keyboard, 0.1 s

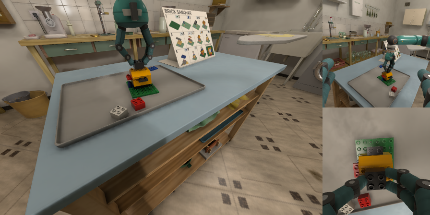R -77 94 376, 2 100 1, 92 -2 39, 26, tips 0 -22 145, 12 20 147, -12 21 146. L -319 -155 -21, 29 7 95, 96 -4 -29, 126, tips 0 75 145, 12 -74 147, -12 -74 147. Base. Head -46 38. Camera 980, 0 61 79, 100 0 0

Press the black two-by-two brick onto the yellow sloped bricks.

R> a1 f1 x15
